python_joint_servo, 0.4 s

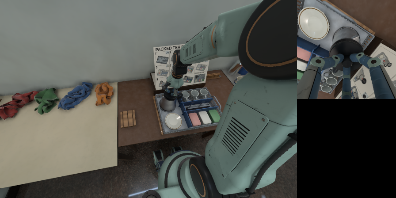R joints 2 11 117 1 44 -2, 398 -10 174, 0 0 -100, 100 0 0, 17, tips 0 -15 146, 14 9 146, -15 9 146. Torso joints 263. Base. Head -9 58. Camera 42 199 698, 53 -8 -85, -16 -99 0
arm.servo_j([0.028, 0.191, 2.036, 0.011, 0.767, -0.039])
arm.gripper.move(0.017)
arm.move_thumb(0.000, -0.015, 0.146)
arm.move_index(0.014, 0.009, 0.146)
arm.move_middle(-0.015, 0.009, 0.146)
torso.move(0.263)
base.move(0.000, 0.000, 0.000)
head.move(-0.158, 1.007)

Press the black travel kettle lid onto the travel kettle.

arm.servo_j([0.027, 0.226, 2.048, 0.012, 0.720, -0.038])
arm.gripper.move(0.026)
arm.move_thumb(0.000, 0.014, 0.126)
arm.move_index(-0.022, -0.012, 0.115)
arm.move_middle(0.020, -0.013, 0.114)
